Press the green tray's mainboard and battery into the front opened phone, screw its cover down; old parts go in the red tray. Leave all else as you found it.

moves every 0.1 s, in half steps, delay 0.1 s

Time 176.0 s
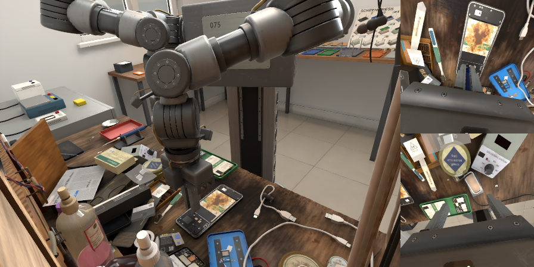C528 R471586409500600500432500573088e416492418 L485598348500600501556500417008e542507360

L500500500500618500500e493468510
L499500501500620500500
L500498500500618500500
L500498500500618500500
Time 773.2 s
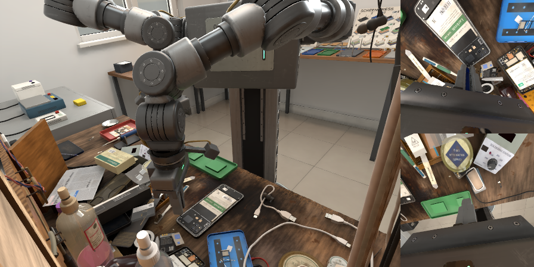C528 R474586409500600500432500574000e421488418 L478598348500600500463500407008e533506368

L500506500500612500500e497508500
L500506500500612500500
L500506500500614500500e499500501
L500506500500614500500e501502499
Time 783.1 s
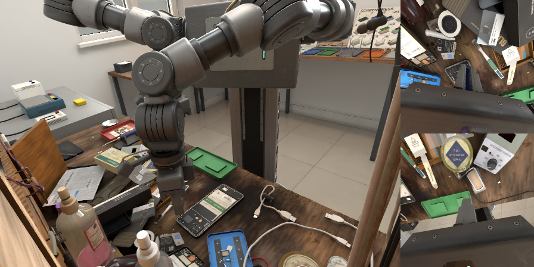C528 R474586409500600500432500574000e421488417 L478598348500600500511500599008e533506368

L501506501501620499500e499500501
L501506501501622499500e500502500
L501506501501614499500
L501506501501574499500
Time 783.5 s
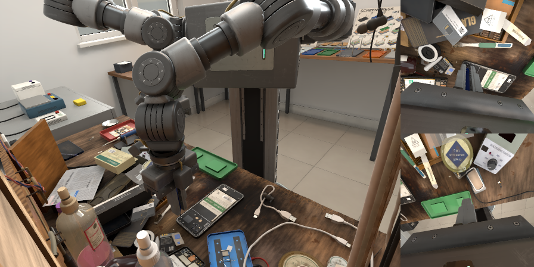C528 R474586409500600500432500574000e421488417 L478598348500600500575500567008e533505368

hold
L501506501500506500500
hold
hold
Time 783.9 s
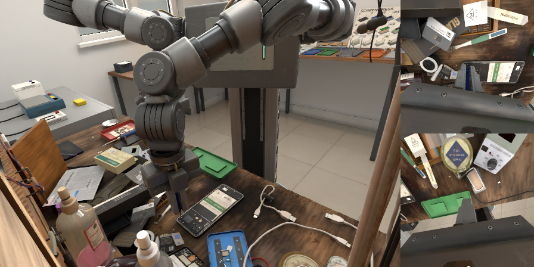C528 R474586409500600500432500574000e421488417 L478598348500600500588500548008e533504369

L500500500
L500496500501492499500
L500496500500454500500
L500498500500410500500
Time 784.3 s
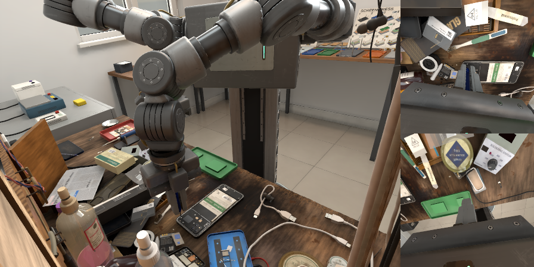C528 R474586409500600500432500574000e421488417 L478598348500600500581500559008e533504369

L501500501500388500500
L500500500500382500500
L500500500500382500500
L500500500500382500500
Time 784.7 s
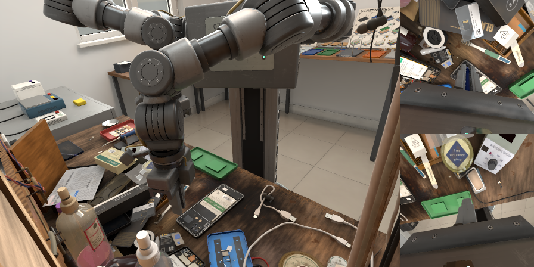C528 R474586409500600500432500574000e421488417 L478598347500600500523500597008e533509367

L501500501500382500500e501506499
L501500501500382500500e500498500
L500498500500382500500e500500500
L500500500500380500500e499502501
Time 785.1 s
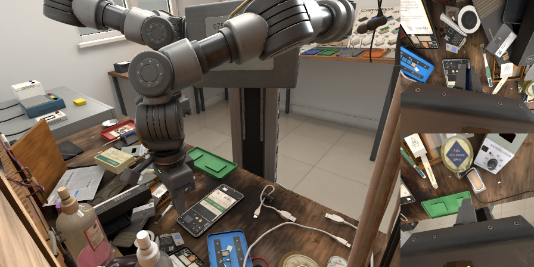C528 R474586409500600500432500574000e421488417 L478597348500600500442500582008e534511367

L500502500500382500500e500502500
L500498500500384500500e501498499
L501500501500382500500e500500500
L500500500500382500500e500500500
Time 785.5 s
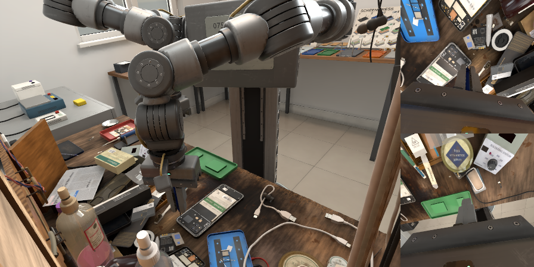C528 R474586409500600500432500574000e421488417 L478598348500600500400500501008e534511367

L500500500500380500500e499500501
L500500500500380500500e499502501
L500500500500380500500e500502500
L500500500500382500500e500500500
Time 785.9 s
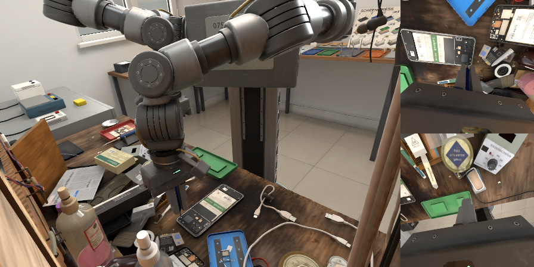C528 R474586409500600500432500574000e421488417 L478598348500600500425500434008e534511367

L500498500500382500500e500496500
L500498500500382500500e499498501
L501500501500382500500e499502501
L500500500500382500500e500500500
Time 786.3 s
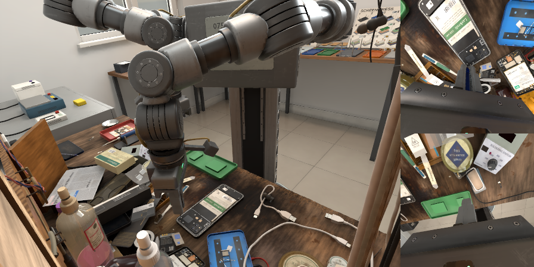C528 R474586409500600500432500574000e421488417 L478598348500600499511499401008e534511367

L500500500500382500500e500498500
L500500500500390500500
L500502500501428501500
L500506500501470501500
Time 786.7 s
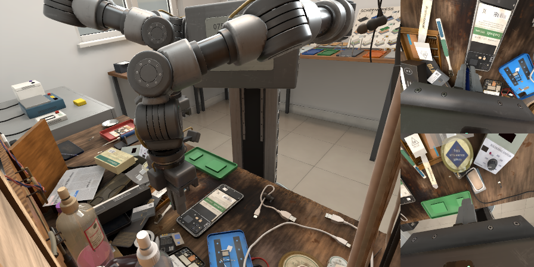C528 R474586409500600500432500574000e421488417 L478598348500600500571500430008e533512367

hold
hold
hold
hold
L500504500500508500500
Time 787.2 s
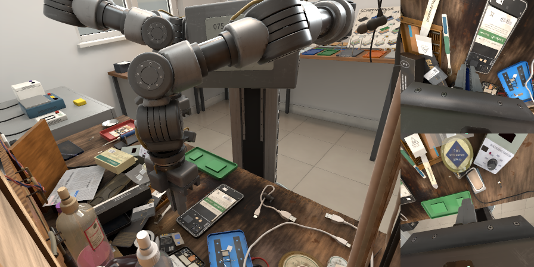C528 R474586409500600500432500574000e421488417 L478598348500600500575500434008e534513367

L501504501500516500500
L501504501500522500500
L500506500500530500500
L500506500500564500500e499482504
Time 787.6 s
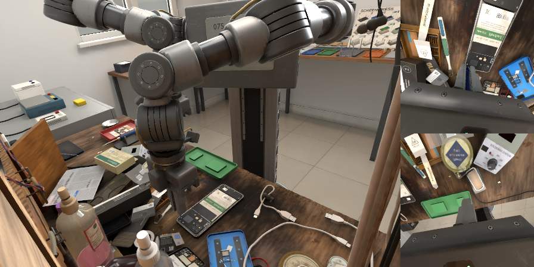C528 R474586409500600500432500574000e421488417 L478598348499600500567500426008e534513366

L500506500499602499500
L500506500499622499500
L500506500500626500500
L500506500500626500500
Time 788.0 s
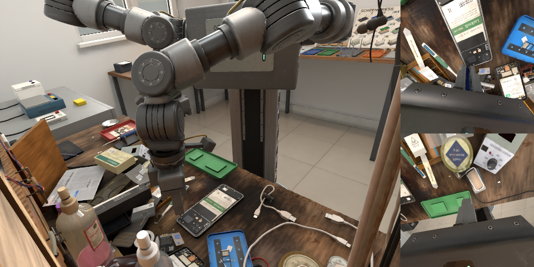C528 R474586409500600500432500574000e421488418 L478598348500600500504500400008e534508368

L500506500500628500500e500494500
L500506500499628499500e499506499
L500506500500626500500e499506499
L500506500500628500500e500502500
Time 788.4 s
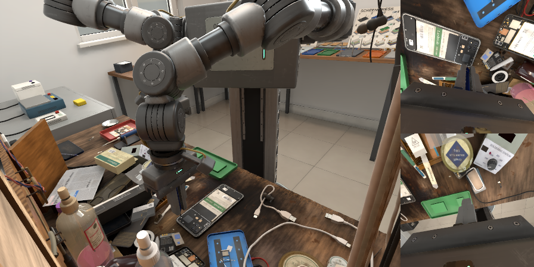C528 R474586409500600500432500574000e421488417 L478598348500600500425500434008e533506368

L500504500500628500500e500502500
L500504500500628500500e500502500
L500506500500626500500e496506502
L500506500500628500500e496506502
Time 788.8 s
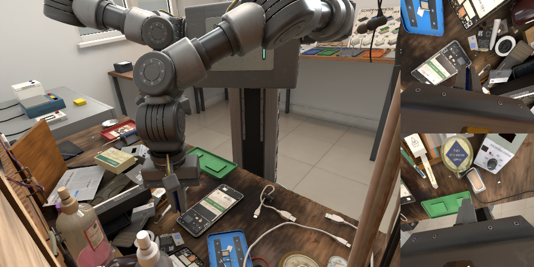C528 R474586409500600500432500574000e421488417 L478598348500600501404500529008e533506368

L500506500500626500500e500502500
L500504500500626500500e500502500
L500506500500628500500e500504500
L500506500500628500500e501504499
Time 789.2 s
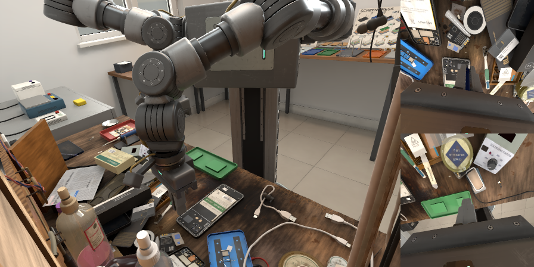C528 R474586409500600500432500574000e421488417 L478598348500600500452500588008e533506368

L500506500500626500500e500502500
L500506500500628500500e501504499
L500506500500626500500e497508500
L500504500500626500500e496504502
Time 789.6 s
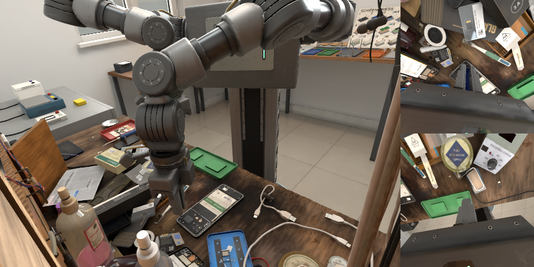C528 R474586409500600500432500574000e421488417 L478598348500600500539500592008e533506368

L500506500500616500500
L501506501500578500500e499498501
L501504501500534500500
hold
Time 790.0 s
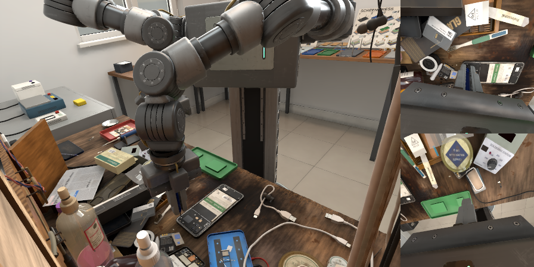C528 R474586409500600500432500574000e421488417 L478598348500600499587500549008e533505369

hold
hold
L500500500
L500496500501492499500
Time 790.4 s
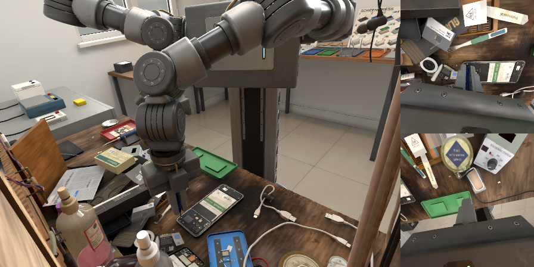C528 R474586409500600500432500574000e421488417 L478598348500600500588500548008e533505368

L500496500501452499500
L500498500500410500500
L501500501500388500500
L501500501500384500500
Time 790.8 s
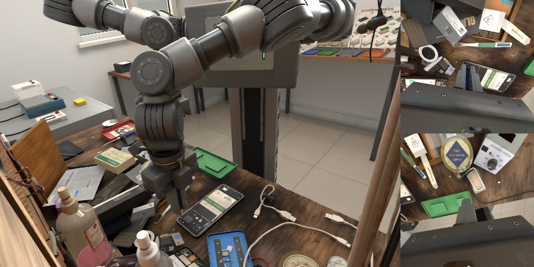C528 R474586409500600500432500574000e421488417 L478598348500600500560500580008e533507368

L500498500500382500500
L500500500499382499500e501508499
L500500500499382499500e500500500
L501500501500382500500e501500499
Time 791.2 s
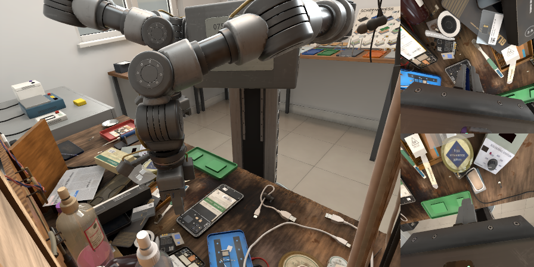C528 R474586409500600500432500574000e421488417 L478598348500600500481500598008e534511367

L500498500500382500500e503496497
L500500500500380500500e500498500
L499500501500382500500e500502500
L499500501500382500500e501502499
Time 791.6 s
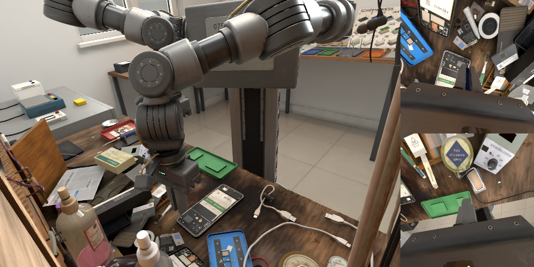C528 R474586409500600500432500574000e421488417 L478598348500600500409500542008e534511367

L500500500500380500500e501500499
L500500500500382500500e500498500
L500500500500382500500e500500500
L500500500500382500500e500500500
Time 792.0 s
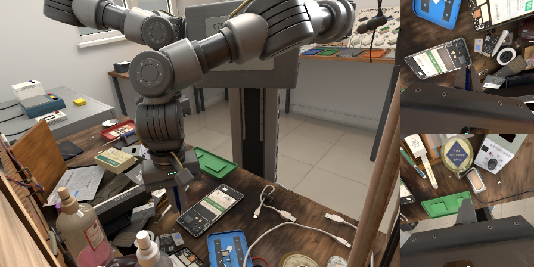C528 R474586409500600500432500574000e421488417 L478598348500600500405500470008e534511367

L500498500500382500500e500498500
L500498500500382500500e501498499
L501500501500380500500e500502500
L501502501500382500500e500502500
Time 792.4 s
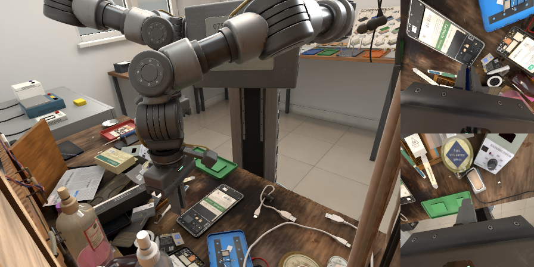C528 R474586409500600500432500574000e421488417 L478598348500600500460500409008e534511367

L500500500500382500500e500498500
L500500500500382500500e500498500
L500500500500382500500e501500499
L500500500500390500500e501500499
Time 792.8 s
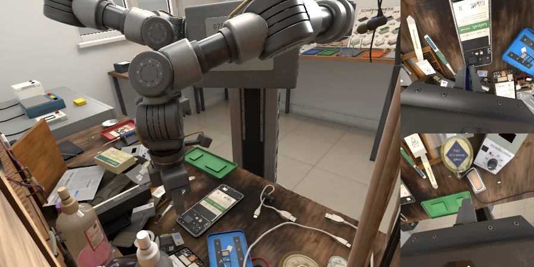C528 R474586409500600500432500574000e421488417 L478598348500600499541499409008e534511367

L500502500500428500500
L500504500
L500504500
L500502500500500500500
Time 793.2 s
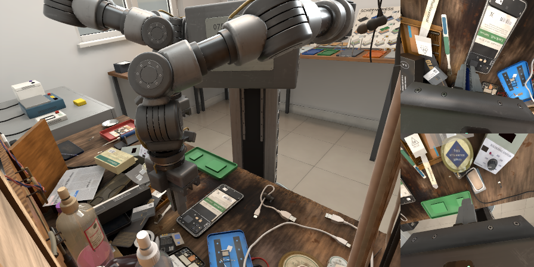C528 R474586409500600500432500574000e421488418 L478598348500600500575499434008e533512367

hold
hold
L500502500500508500500
L500504500500516500500
L500504500500520500500
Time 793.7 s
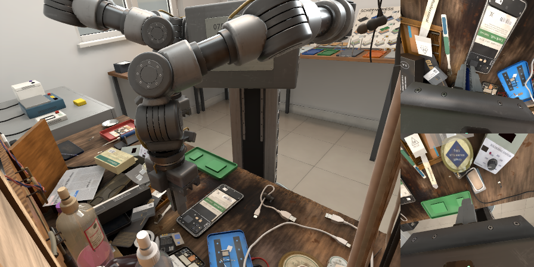C528 R474586409500600500432500574000e421488418 L478598348500600500574499433008e533512367

L500504500500530500500
L500506500500564500500
L500506500500602500500
L500506500500622500500
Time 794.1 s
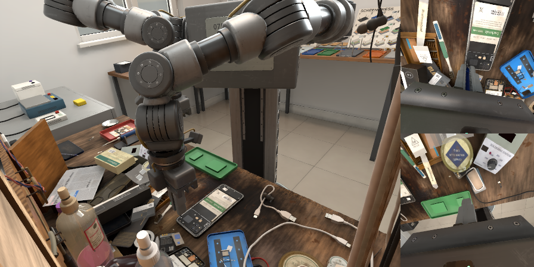C528 R474586409500600500432500574000e421488417 L478598348500600499554499416008e533510367

L500506500500626500500
L500506500500628500500e496490504
L500506500500628500500e499496501
L500506500500626500500e501502499
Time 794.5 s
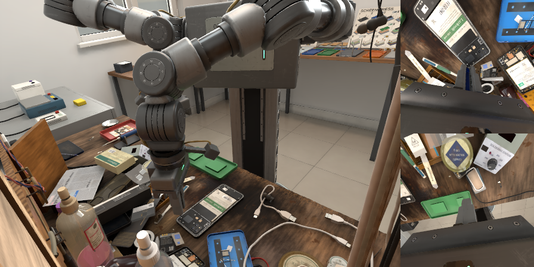C528 R474586409500600500432500574000e421488417 L478598348500600500470500405008e533506368

L500506500500628500500e501504499
L500506500500626500500e496506502
L500506500500626500500e494504503
L500506500500628500500e500502500
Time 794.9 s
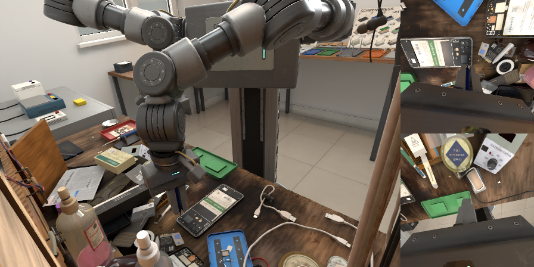C528 R474586409500600500432500574000e421488417 L478598348499600500407500463008e533506368

L500506500500626500500e500504500
L500506500500628500500e500502500
L500506500500626500500e496508502
L500506500500626500500e496506502
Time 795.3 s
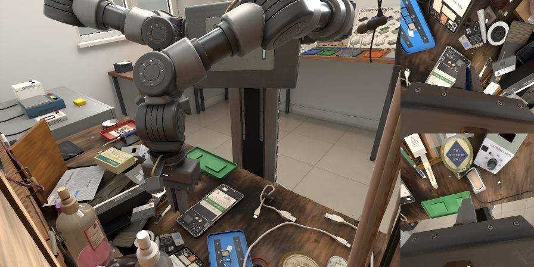C528 R474586409500600500432500574000e421488417 L478598348500600500413500549008e533506368

L501506501500628500500e500500500
L501506501500626500500e500502500
L501506501500626500500e501504499
L500506500501626499500e499502501
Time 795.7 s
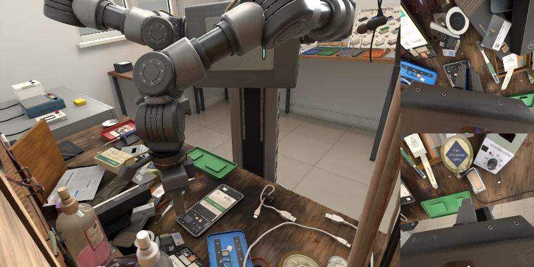C528 R474586409500600500432500574000e421488417 L478598348500600500484500599008e533506368

L500506500501626499500e499502501
L500506500500626500500e500502500
L500506500500618500500e501502499
L500506500500578500500
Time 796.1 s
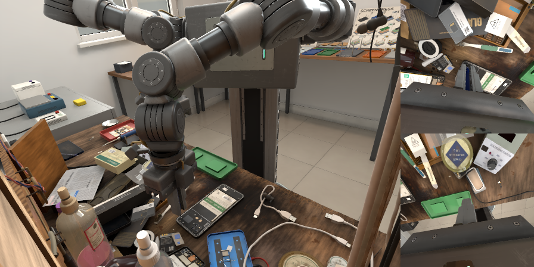C528 R474586409500600500432500574000e421488418 L478598348500600500574500567008e533505368

hold
hold
hold
L500500500
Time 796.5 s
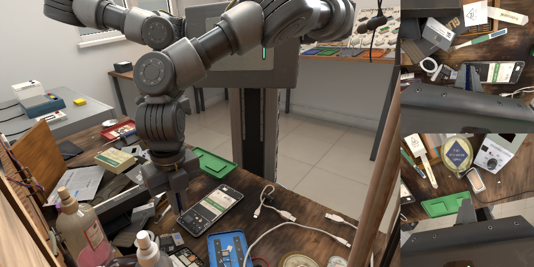C528 R474586409500600500432500574000e421488417 L478598348500600500587500549008e533505369

L500496500501494499500
L500496500500454500500
L501498501500410500500
L501498499500388500500
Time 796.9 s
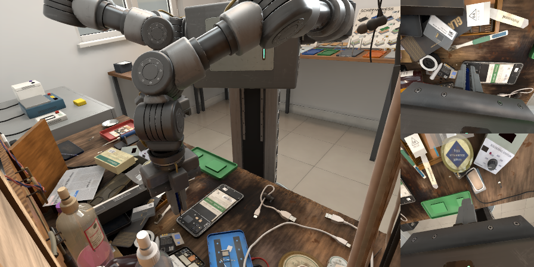C528 R474586409500600500432500574000e421488417 L478598348500600500575500566008e533507368

L500500500500384500500
L500500500500382500500
L501500501500382500500e501508499
L500498500500380500500
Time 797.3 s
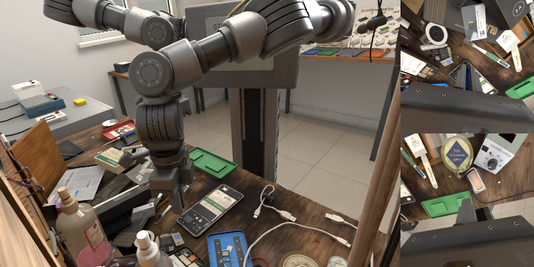C528 R474586409500600500432500574000e421488417 L478598348500600500513500599008e534511367

L500498500500382500500e500498500
L500500500500382500500e500496500
L500500500500382500500e500498500
L501502501500382500500e500504500
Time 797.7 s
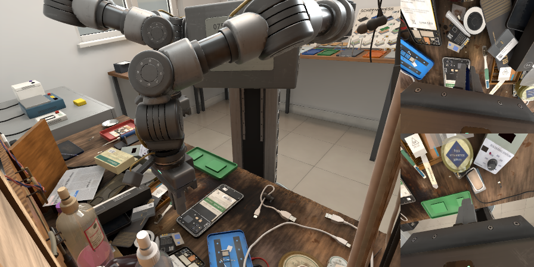C528 R474586409500600500432500574000e421488417 L478597347500600500434500575008e534511367

L500500500500380500500e500500500
L500500500500382500500e500498500
L500500500500380500500e500502500
L500500500500382500500e500502500
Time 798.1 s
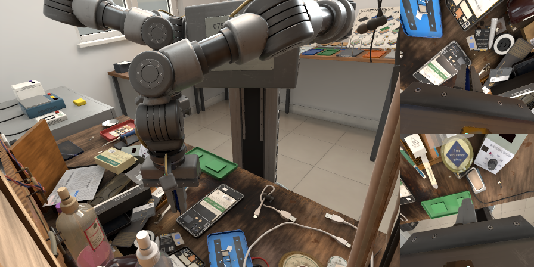C528 R474586409500600500432500574000e421488417 L478598348500600500400500501008e534511367

L501500501500382500500e500502500
L501498501500382500500e500500500
L500500500500382500500e500498500
L500500500500382500500e499500501
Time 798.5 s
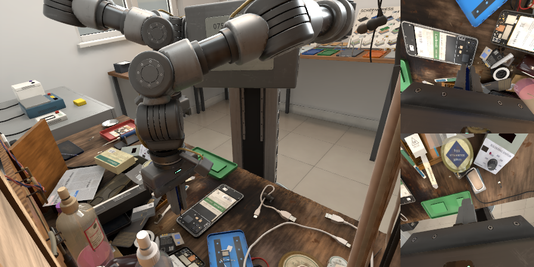C528 R474586409500600500432500574000e421488417 L478598348500600500441500419008e534511367

L500500500500380500500e499500501
L500498500500380500500e500498500
L500500500500380500500e500496500
L500500500500382500500e501498499
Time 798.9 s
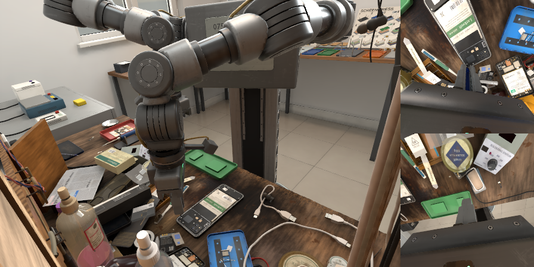C528 R474586409500600500432500574000e421488417 L478598347500600499511499401008e534511367

L500500500501390501500
L500502500501428501500e503508497
L500506500500472500500
L500504500
